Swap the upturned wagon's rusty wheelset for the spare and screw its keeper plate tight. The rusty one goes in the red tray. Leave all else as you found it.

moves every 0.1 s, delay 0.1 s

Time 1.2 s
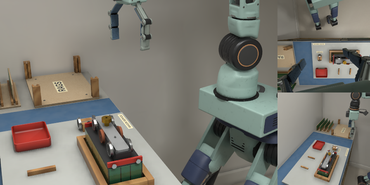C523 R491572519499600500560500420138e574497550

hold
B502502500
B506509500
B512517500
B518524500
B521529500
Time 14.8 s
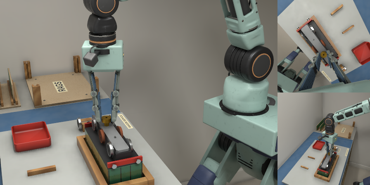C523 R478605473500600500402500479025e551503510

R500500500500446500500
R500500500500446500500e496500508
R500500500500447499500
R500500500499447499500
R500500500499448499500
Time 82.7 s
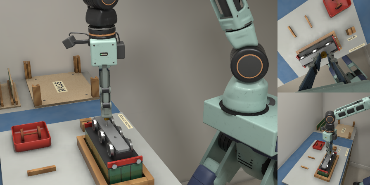C523 R478601473500600500485500599025e543505526

R500503500
R500504500
R500504499
R500504499
R500504500
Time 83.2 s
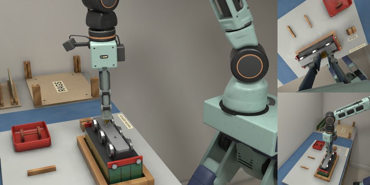C523 R478603473500600500485500599025e542505526

R500504500
R500504500
R500503500
R500500500
hold
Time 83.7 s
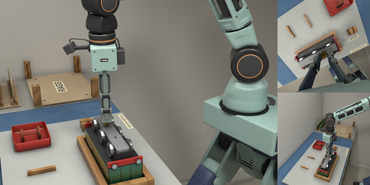C523 R478604473500600500485500599025e541505526

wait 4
R500500500500522500500
R500500500500544501500
R500500500501553501500
R500500500501553500500
R500500500501552500500
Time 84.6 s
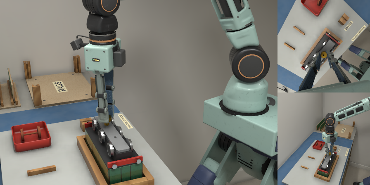C523 R478604473500600500546500589025e544504523

R500500500501554500500
R500500500501554500500
R500500500501553500500
R499500500501554500500
R499500500501554500500
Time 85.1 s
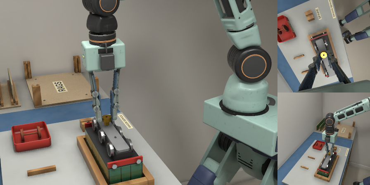C523 R478604473500600500600500509025e546504519

R499500500500553501500
R499500500500554501500
R499500500501553501500
R499500500501554501500
R499500500501554501500
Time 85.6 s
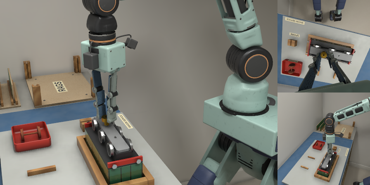C523 R478604473500600500562500422025e548503515

R499501500500554501500
R499501500500553501500e501500499
R499501500501553501500
R499501500501553500500
R499501500501554500500
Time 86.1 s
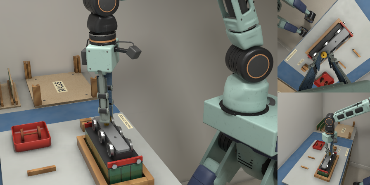C523 R478604473500600500468500405025e549503514

R499501500501555501500
R499501501501553501500
R499501501500553501500
R500501501500553501500
R500501500501554501500
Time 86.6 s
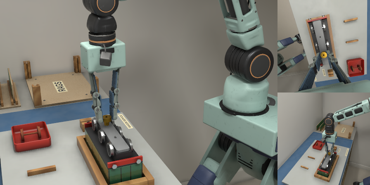C523 R478604473500600500403500476025e551503511

R500501500501551500500
R500501500501535500500
R500501501500516500510
R500501501500506500508
hold
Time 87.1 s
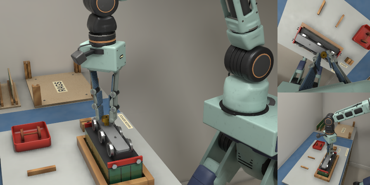C523 R478605473500600500408500539030e551503510

hold
R500500499500496500500
R500499499500477500500
R500499500500457500500
R500500500499448500500
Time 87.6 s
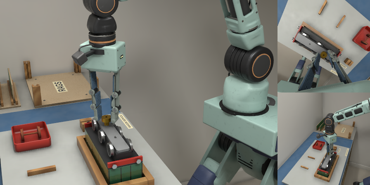C523 R478604473500600500401500517033e551503510

R500500500499447500500
R500500500499446500500
R500500500500445500500
R499500501500446500500e495501507
R500500500500447499500
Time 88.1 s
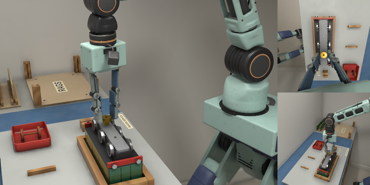C523 R478604473499600500433500425033e550503513

R500500501500446499500
R500500499499445500500
R500500500499446500500
R500500500500447500500
R500500500500446500500
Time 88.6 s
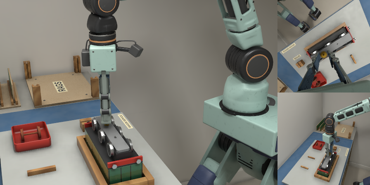C523 R478604473500600500527500404033e548503516

R500500500500446499500
R500500500500446499500
R500500500500446500500
R500500500499445500500
R500500500499447500500
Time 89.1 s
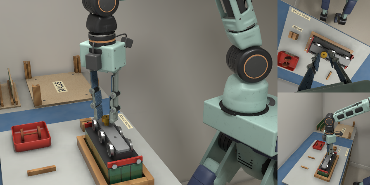C523 R478604473500600500596500473033e547503518

R500500500500447500500e495501509
R500500500500446500500
R500500501500446499500
R500500500500446499500
R500500500499445500500
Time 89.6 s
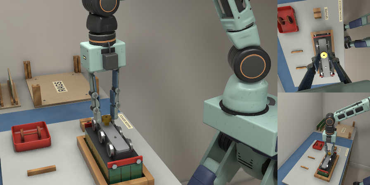C523 R478604473500600500575500566033e544504522

R500500500499446500500
R500500500500447500500
R500500500500450500500
R500499500499469500500
hold
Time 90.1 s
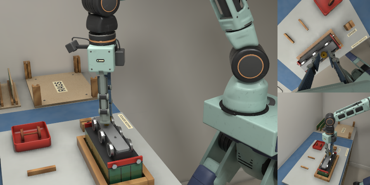C523 R478604473500600500489500599033e542505526

R500500500500498500500
R500501499500500500489
hold
R500500500
hold
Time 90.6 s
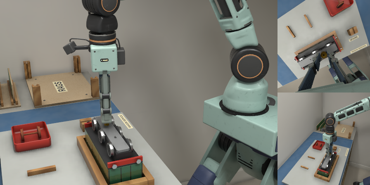C523 R478604473500600500485500599025e542505526

hold
R500500500500500500496
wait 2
R500500500501523500500
R500500500501545500500
R500500500501552500500
R500500500500553500500
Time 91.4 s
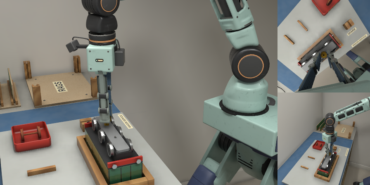C523 R478604473500600500528500596025e543504523

R500500500501553500500
R500500500501553500500
R500500500501553500500
R500500500501553500500
R500500500501553500500
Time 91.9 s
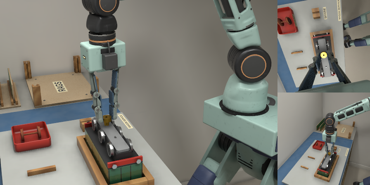C523 R478604473500600500596500529025e546504519

R500500500500554501500
R500500500500554501500
R499500500501554500500
R499500500501553500500e500500497
R499500500501554501500
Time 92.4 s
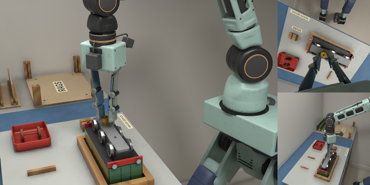C523 R478604473500600500576500435025e547503516

R499500500500554501500
R499500500500554501500
R499500500501554501500
R499500500501554500500
R499500500500554500500
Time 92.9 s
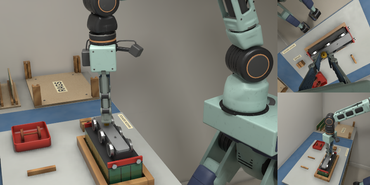C523 R478604473500600500486500401025e549503514

R499500500500553501500
R499500501501554501500
R499500501501554500500
R499501501501554500500
R500501501501554500500
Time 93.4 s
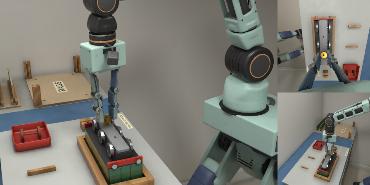C523 R478604473500600500409500459025e550503511

R500501501501554501500
R500501501501550500500
R500501501501535500500
R500500501501517500510
R500500501500505500508
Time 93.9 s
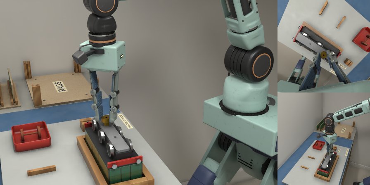C523 R478604473500600500407500538025e551503509

hold
hold
R500500499500496500500
R500500499500478500500e497500505
R500500500500458500500
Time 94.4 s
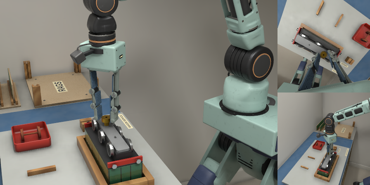C523 R478604473500600500406500534033e551503510

R500500501500448500500
R500500500500446500500
R500500500500446500500
R500500500499446499500
R500500500499446499500
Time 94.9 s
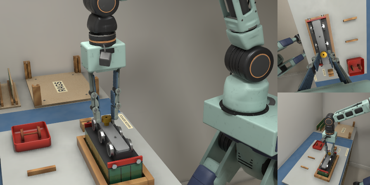C523 R478604473500600500419500442033e550503512

R500500500499446500500
R500500500500447500500
R500500500500446500500
R500501500500446500500
R500500500500447500500
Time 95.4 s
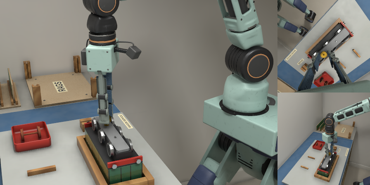C523 R478604473500600500508500400033e549503515

R500500500500447499500
R500500500499446499500
R500500500499445499500
R500500500500447500500e496501508
R500500500500447500500
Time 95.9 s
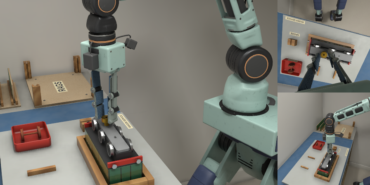C523 R478604473500600500589500454033e547503518

R500500501499447500500
R500500500499445500500
R500500500500445500500
R500500500500446500500
R500500500500446500500
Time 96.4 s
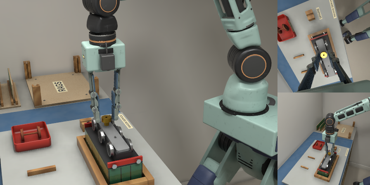C523 R478604473500600500587500550033e545504521

R500500500500446499500
R500500500500445499500
R500501500499446500500e494503511
R500500500499450500500
R500500500500468500500
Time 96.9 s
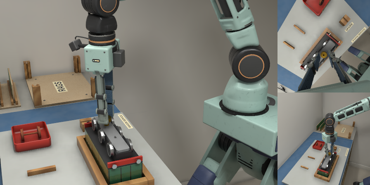C523 R478605473500600500504500600033e542505526

hold
hold
R500500500500500500489
hold
hold
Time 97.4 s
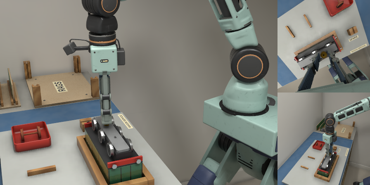C523 R478605473500600500485500599031e542505526

hold
hold
hold
R500500500500523500496
R500500500500545500500
R500500500500553500500
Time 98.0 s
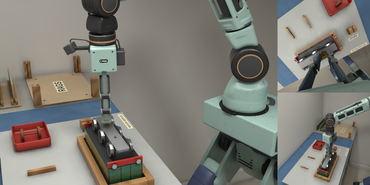C523 R478605473500600500508500600025e543505524

R500500500500552500500
R500500500501554500500
R500500500501553500500
R500500500501554501500
R500500500501553501500
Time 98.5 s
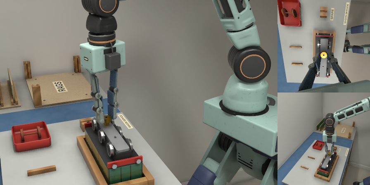C523 R478605473500600500588500548025e545504520

R500500500501553500500
R500500500500553500500
R500500500500553500500
R500500500500553500500
R500500500501554500500
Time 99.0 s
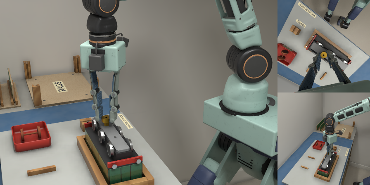C523 R478605473500600500588500453025e547503517

R500500500501554500500
R500500500501553501500
R500500500501552501500
R500500500500553501500
R499500500500553500500e501500499
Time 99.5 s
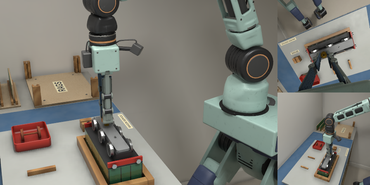C523 R478605473500600500508500400025e549503514

R499500500501553500500
R499500500501554500500
R500500500501553501500
R500500500501553501500
R500500500500553500500
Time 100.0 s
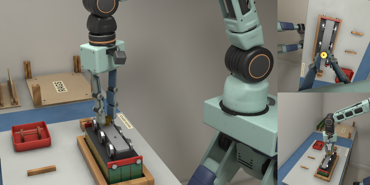C523 R478605473500600500420500440025e550503512

R500500500500553500500
R500501500501553500500
R500501500501550500500
R500500500500534500500
R500500500500517501510
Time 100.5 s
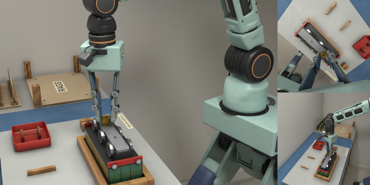C523 R478605473500600500404500529025e551503509

R500500500500506500508
hold
hold
R500500500500496500500
R500500500500477500500
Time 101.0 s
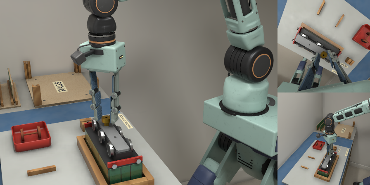C523 R478605473500600500407500537033e551503509

R500500500500457500500
R500500500500448500500
R500500500500446500500
R500500500499446500500
R500500501499446500500
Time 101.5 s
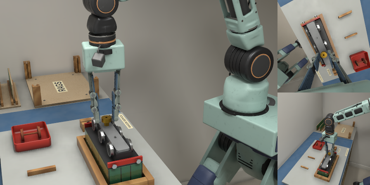C523 R478605473500600500410500456033e550503511

R500500501500447500500e496500508
R500500500500446500500
R500500500500446499500
R500500499499447499500
R500500500499447500500
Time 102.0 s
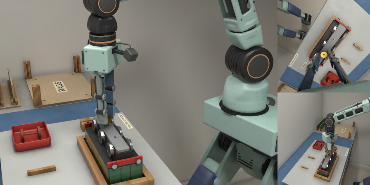C523 R478605473500600500489500401033e548503515

R500500500500446500500
R500500500500445500500
R500500500500447499500
R500500501500447499500
R500500500499446500500
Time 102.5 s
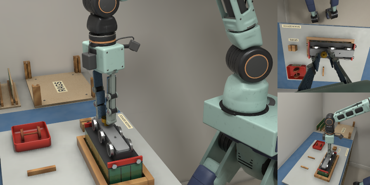C523 R478605473500600500578500437033e547503517

R500500500499447500500
R500500500500447500500
R500500499500446500500
R500500500500446500500e495501509
R500500500500446499500
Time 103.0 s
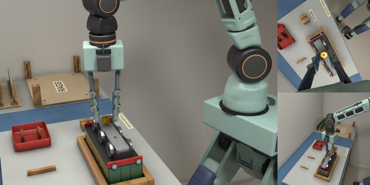C523 R478605473500600500595500532033e545504520

R500500500500446499500
R500500500499446500500
R500499500499447500500
R500500501499446500500
R500500500500450500500
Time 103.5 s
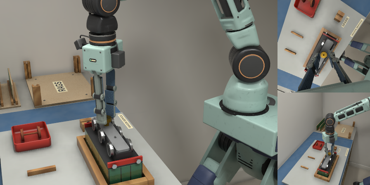C523 R478604473500600500523500597033e543505524

R500500500500469500500
R500500500500488500500
R500500500
R500500500500501500489
hold
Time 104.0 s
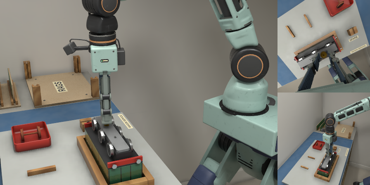C523 R478604473500600500485500599033e542505525

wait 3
R500500500500500500496
hold
hold
R500500500500522500500
R500500500500544500500
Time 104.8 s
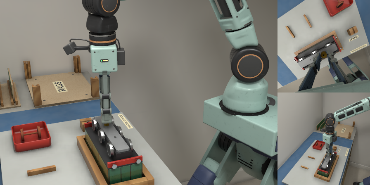C523 R478604473500600500498500600025e542505525

R500500500501554500500
R500500500501554500500
R500500500501553500500
R500500500501554500500
R500500500501553500500
